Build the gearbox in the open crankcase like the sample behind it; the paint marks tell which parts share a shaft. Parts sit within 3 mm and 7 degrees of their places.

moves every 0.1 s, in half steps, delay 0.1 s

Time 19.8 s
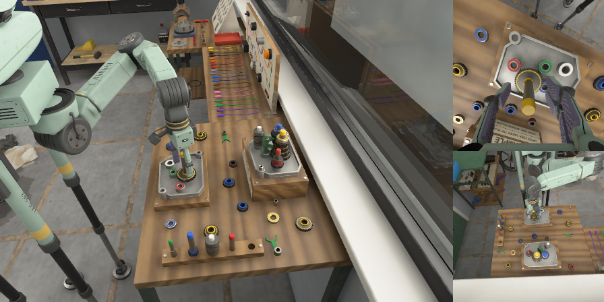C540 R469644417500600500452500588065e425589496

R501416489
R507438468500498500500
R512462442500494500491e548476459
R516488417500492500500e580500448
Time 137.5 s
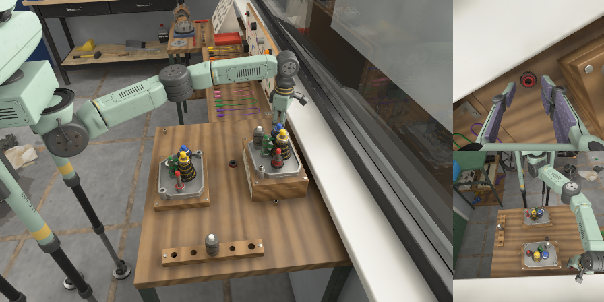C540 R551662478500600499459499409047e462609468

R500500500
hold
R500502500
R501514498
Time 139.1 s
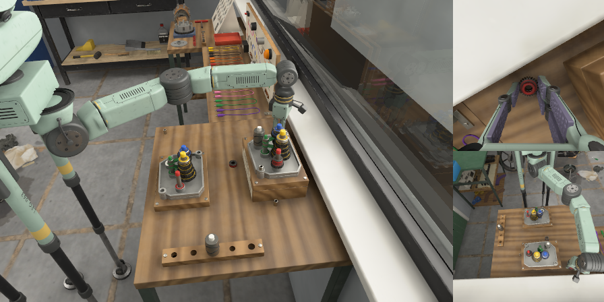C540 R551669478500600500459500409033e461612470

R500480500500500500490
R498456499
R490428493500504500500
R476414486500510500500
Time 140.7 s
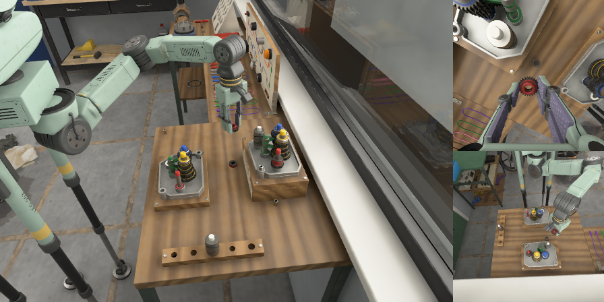C540 R502636447501600501417501444032e428593496

R423480424498528504500
R427480421499528502500
R431480418499526502500
R431480416499526502500
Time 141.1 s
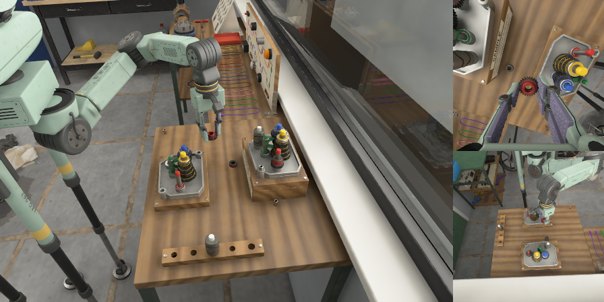C540 R486631430501600501408501461032e427590495

R432482414497528501500
R433486417497526501500
R441498425499524502500
R452514439499522502500
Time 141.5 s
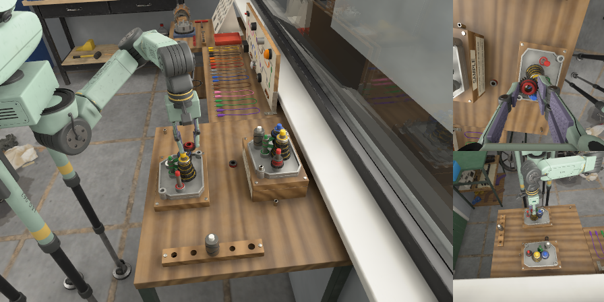C540 R471628413501600501402501479032e432586491

R471534459497516501500
R485548480497510501500
R496544494
R501528498
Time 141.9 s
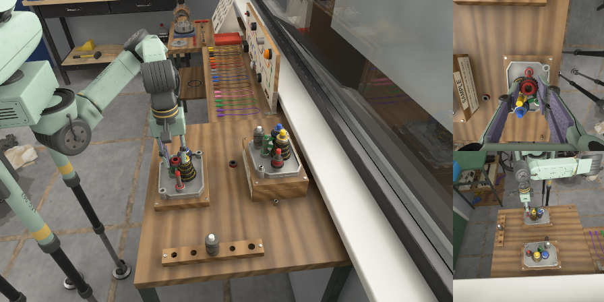C540 R465636406500600500401500490032e435589490

R500514500
hold
hold
hold
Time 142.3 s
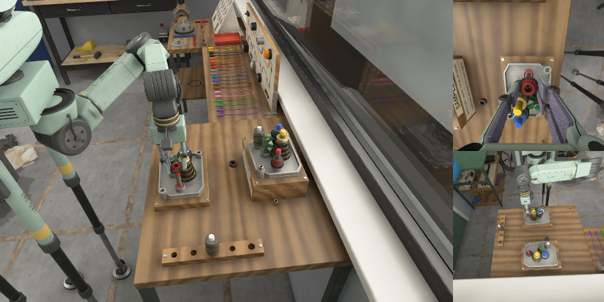C540 R465639406500600500401500490032e435590490

R500504500
R500512500
R500514500
R500514500
R500516500
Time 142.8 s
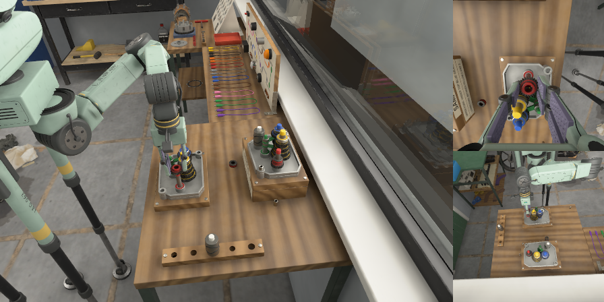C540 R465641406500600500401500490032e436591491

R500522500
R500530500
R500536500
R500536500
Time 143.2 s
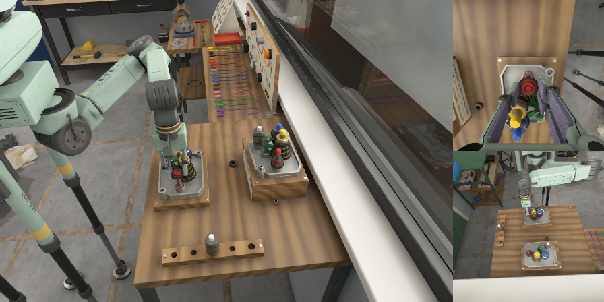C540 R465647406500600500401500490032e436594491

R500534500
R498528499
R500522500
R500516500
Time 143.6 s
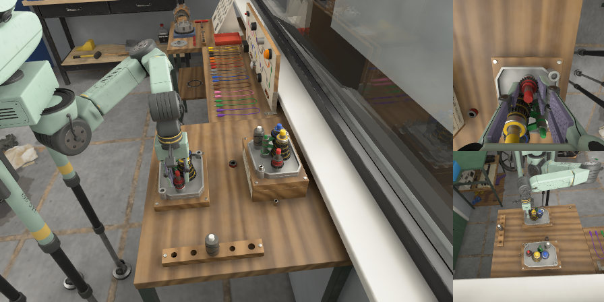C540 R465654406500600500401500490032e437597492

R500510500
R500506500
R500502500
hold
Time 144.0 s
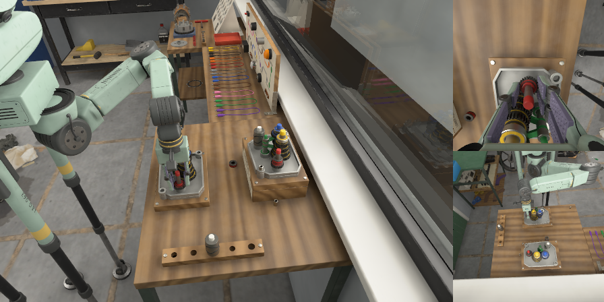C540 R465656406500600500401500490032e437598492

hold
R500500500500500500510
R500500500500500500508
hold
hold
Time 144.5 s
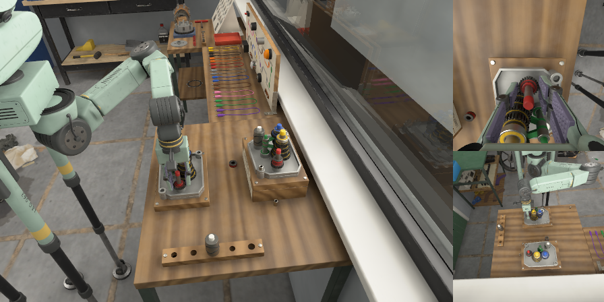C540 R465656406500600500401500490041e437598492

hold
hold
R500476500
R500450500
R500424500
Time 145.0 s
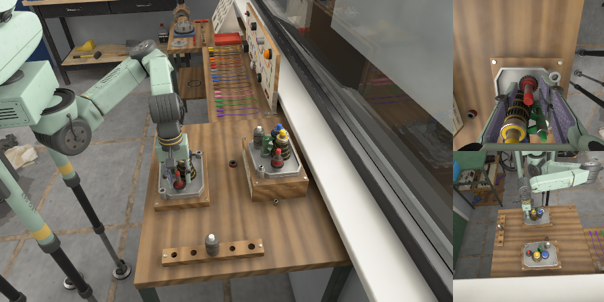C540 R465651406500600500401500490041e436595492

R502408501
R508404502500506500500
R517412506500512500500
R538438514501522503500
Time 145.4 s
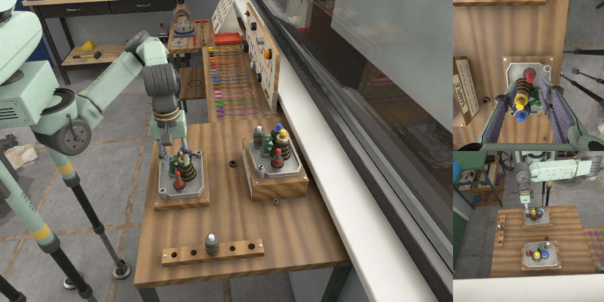C540 R467631407501600500400501494041e435588490

R554466521501530503500
R564500524500536500500e517520497
R567522527501538498500e507510499
R567532532501538498500e505516503
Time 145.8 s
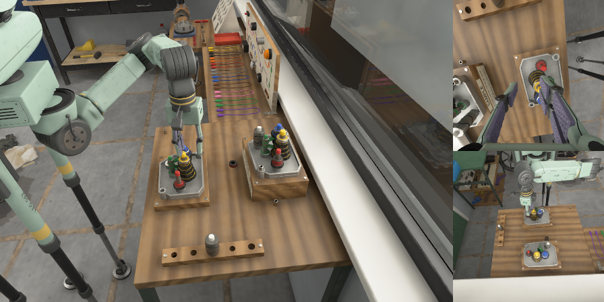C540 R480629412499600500402499519041e438590488

R561536536501536498500e506526505
R556538540500536500500e498514508
R554536546500536500500e494508508
R547534551501538498500e490522515
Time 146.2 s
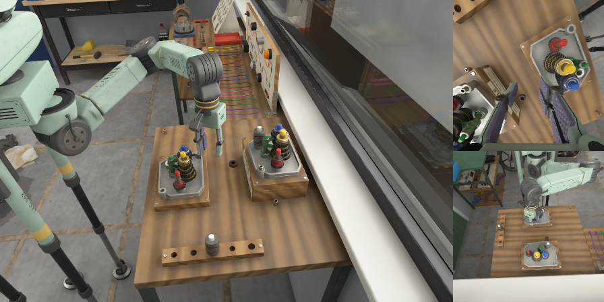C540 R493637420499600500411499545041e438594490

R542538556501538498500e490528517
R538540560501538498500e483512516
R533540560501536498500e481508516
R528546553501536498500e486522515
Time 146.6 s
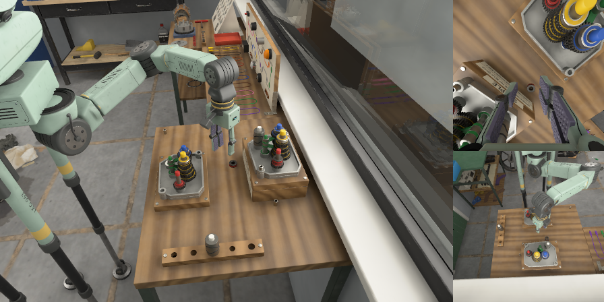C540 R501645433499600500427500568041e436598493

R524554547500536500500e490534515
R519560534500534500500
R513560524501530498500
R506548512501518498500
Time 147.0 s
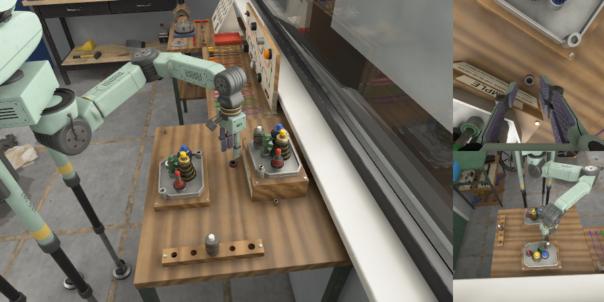C540 R506658440500600500447500585041e435606496

R502532505
R500516500
R500506500
hold
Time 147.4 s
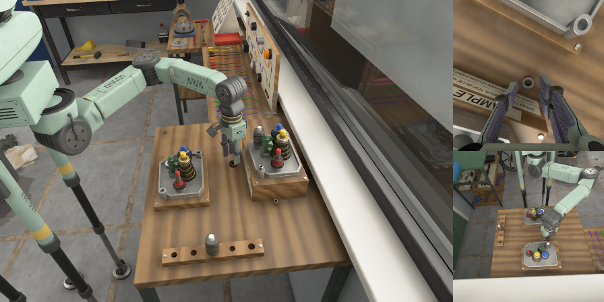C540 R506662441500600500449500586041e435608496

hold
R501512498
R501526498
R500530500
R499524502
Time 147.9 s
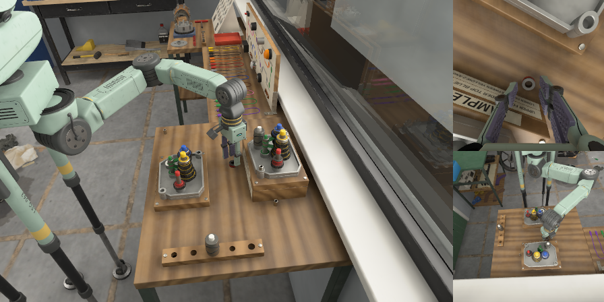C540 R506666441500600500449500586041e435610496

R500514500
R500508500500500500479
R500506500
hold
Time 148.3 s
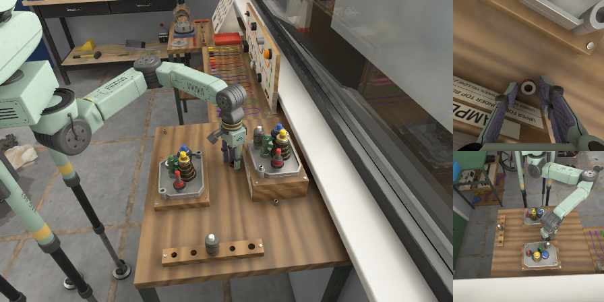C540 R506669441500600500449500586038e435611496

hold
hold
hold
hold
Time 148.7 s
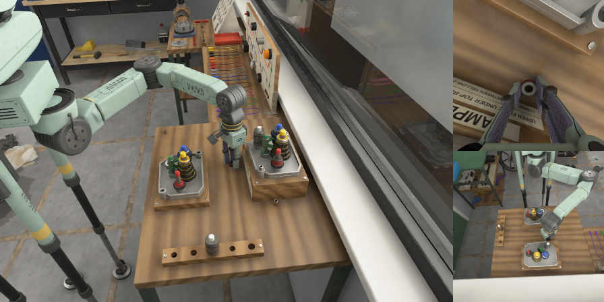C540 R506669441500600500449500586026e435611496

R501476498500500500490
R497450496500498500500
R493424488500492500500
R487410476500484500500
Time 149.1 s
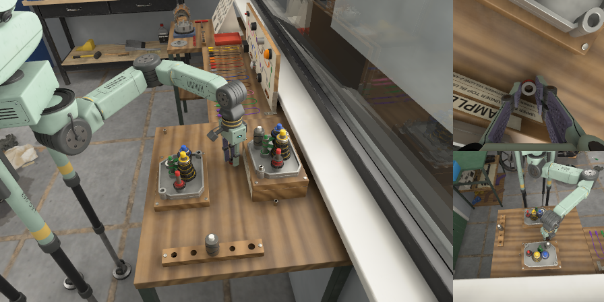C540 R505662441500600500448500585025e435606496

R478412454500478500500
R466422437499472502500
R456436426499470502500
R449448422500470500500
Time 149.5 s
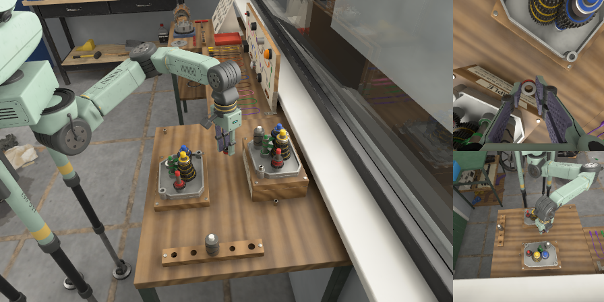C540 R499644430500600500433500574025e436595492

R439452424500468500500
R429450431497468501500
R419454446497470501500
R414458457499470502500
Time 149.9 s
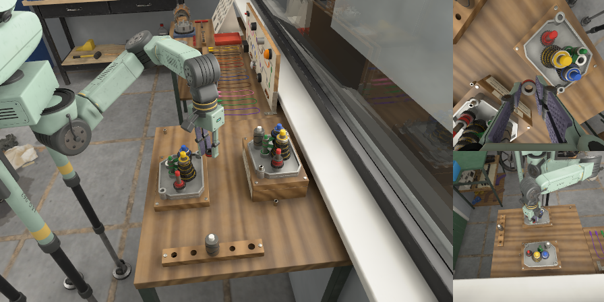C540 R485633414501600500418501557025e435585488

R418476463499472502500e480472499
R428500470499476502500e497506505
R448530479499478502500e505522509
R469548490499482502500e501518507
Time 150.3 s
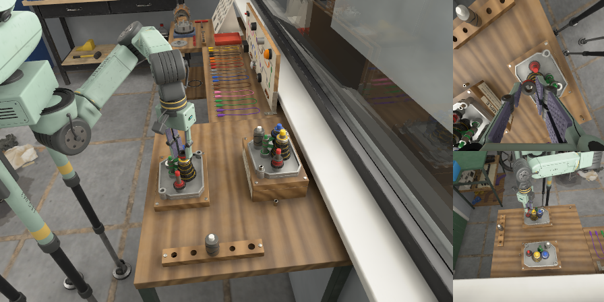C540 R468630407501600500408501539025e433583489

R485548495499490502500
R495534497
R498518499
R500506500
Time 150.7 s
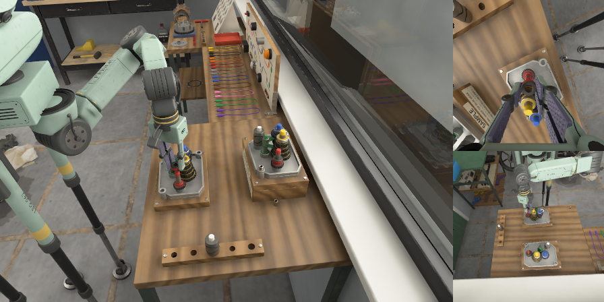C540 R465639406500600500406500533025e433586490

hold
hold
R500506500
R502512501
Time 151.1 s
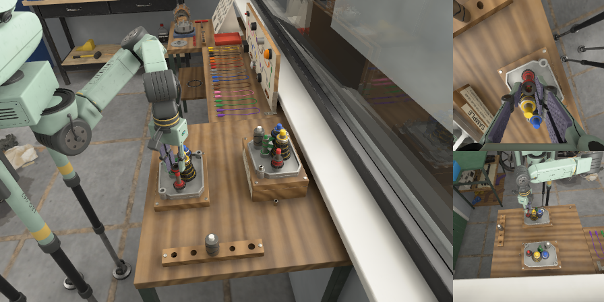C540 R465640406500600500406500533025e433586490

R503514499
R501514498
R500518500
R499524502
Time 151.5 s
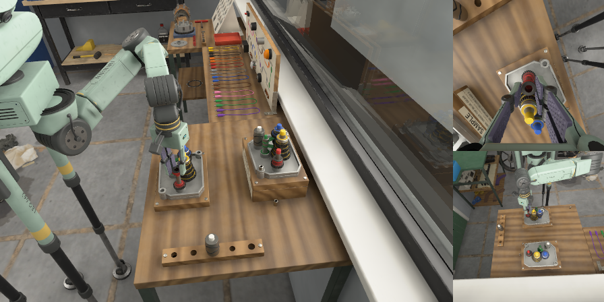C540 R465643406500600500406500533025e434587490

R500530500
R500532500
R500528500
R500524500
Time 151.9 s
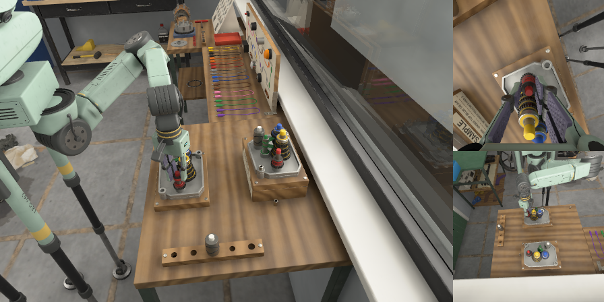C540 R465650406500600500406500533025e435590491

R498518499
R500512500
hold
hold
